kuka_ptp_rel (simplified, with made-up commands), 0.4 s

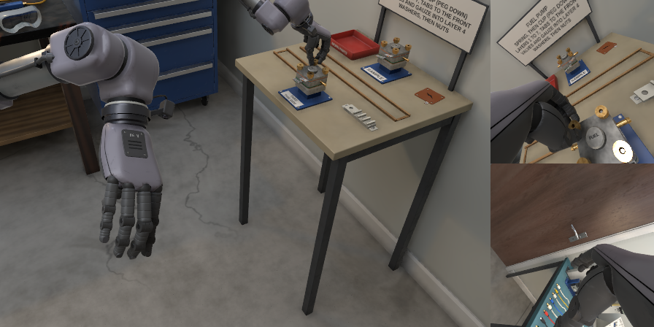R joints -17 26 135 159 94 -157, 338 -369 292, -13 -48 -87, 90 -42 9, 96, tips 15 -12 123, 26 105 124, 5 106 125, -16 106 122, -40 102 103. L joints -31 30 92 -14 -54 91, 247 538 103, -1 0 -100, -40 -91 0, 10, tips 14 -35 124, 22 -60 125, 5 -60 124, -11 -40 61, -27 -38 55. Torso joints 734. Base. Camera 700 -662 797, -37 65 -66, 86 52 3

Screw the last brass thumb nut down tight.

R: PTP_REL {A1 0.03, A2 0.36, A3 -0.01, A4 0.23, A5 0.10, A6 0.20}
L: PTP_REL {A1 -6.98, A2 8.88, A3 -2.74, A4 15.38, A5 31.08, A6 -36.19}
L: GRIP(0.0)
L: SET_ring({ring_x 0.0, ring_y -1.0, ring_z -2.5})
L: SET_little({little_x 0.0, little_y -1.0, little_z -2.7})
